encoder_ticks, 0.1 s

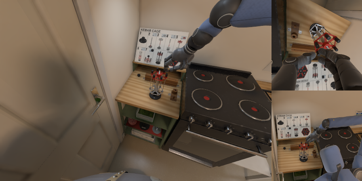R joints 127 44 -118 124 -54 1 79, 734 -129 275, 39 27 -88, -8 96 26, 7, tips 0 -15 177, 15 14 178, -15 15 178. Torso joints 658. Base. Camera 136 6 656, 69 11 -71, 15 -99 0
3489,2553,711,3462,1430,2058,2943,7,0,-15,177,15,14,178,-15,15,178,658,0,0,2048

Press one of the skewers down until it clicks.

3496,2552,709,3464,1428,2049,2869,3,0,-14,177,15,13,178,-15,13,178,658,0,0,2048
